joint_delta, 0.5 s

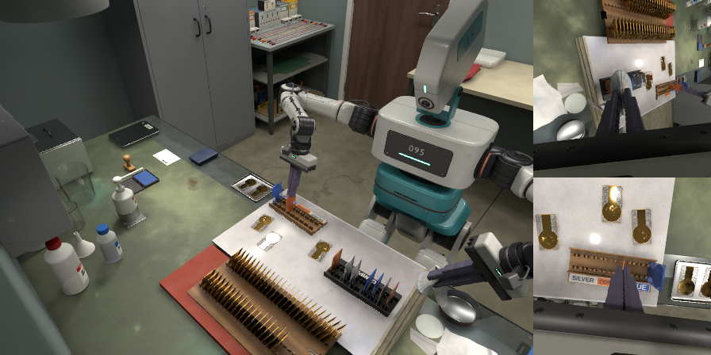R joints 118 85 -108 137 89 -88 56, 348 -327 101, 21 -2 -98, -7 -100 0, 1. L joints 94 61 -72 88 123 -87 34, 495 227 235, 8 -64 -77, 0 -77 64, 10. Torso joints 252. Base. Camera 1140 313 942, -57 -55 -60, -68 73 -3

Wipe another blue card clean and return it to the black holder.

R500500500500500500500512 L500500500500500500500491 B500500500
